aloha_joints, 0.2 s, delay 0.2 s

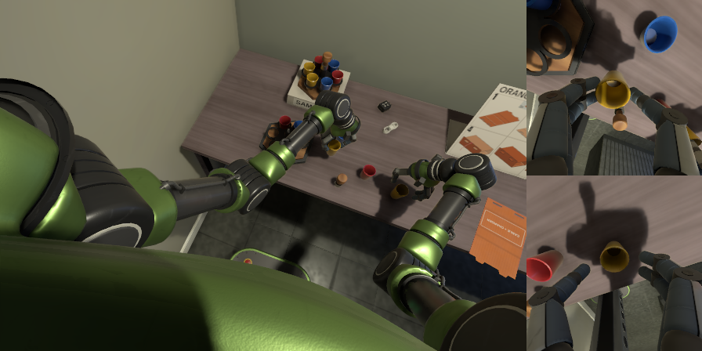R joints 23 14 83 39 -98 92, 541 -343 903, -1 -2 -100, -34 -94 2, 67, tips 0 -43 145, 12 42 147, -12 41 147. L joints -25 27 68 28 -67 132, 608 -69 926, -1 2 -100, 38 -93 -2, 37, tips 0 27 145, 12 -27 147, -12 -28 147. Torso joints 735. Base. Camera 90 17 1717, 37 14 -92, 34 -94 0
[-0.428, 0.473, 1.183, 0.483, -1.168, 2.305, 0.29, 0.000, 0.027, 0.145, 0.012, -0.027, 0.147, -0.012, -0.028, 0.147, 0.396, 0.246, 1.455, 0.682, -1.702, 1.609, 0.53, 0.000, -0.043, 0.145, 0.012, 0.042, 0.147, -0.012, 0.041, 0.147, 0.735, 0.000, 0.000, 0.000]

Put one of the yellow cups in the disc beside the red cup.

[-0.234, 0.397, 1.459, 0.536, -1.440, 2.235, 0.17, 0.000, 0.016, 0.143, 0.012, -0.020, 0.145, -0.012, -0.018, 0.145, 0.396, 0.246, 1.454, 0.682, -1.701, 1.608, 0.54, 0.000, -0.043, 0.145, 0.012, 0.042, 0.147, -0.012, 0.042, 0.147, 0.735, 0.000, 0.000, 0.000]
